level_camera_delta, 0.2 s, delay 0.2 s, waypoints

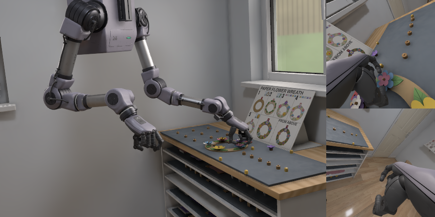R -81 370 1345, 0 100 0, 85 0 -52, 22, tips 15 21 109, 23 73 110, 5 43 74, -11 40 66, -27 37 59. L 336 491 1793, 0 100 0, -93 0 36, 20, tips 15 -22 108, 23 -71 109, 5 -43 74, -11 -40 66, -27 -37 59. Base. Camera 519, -1 16 99, 100 7 0

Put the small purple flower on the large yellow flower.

R500500500500501500499t500500500i500499500m500500500r500500498l500501499 L481446508500500500502t500502500i500498500m500500500r500500500l500500500 B500500500
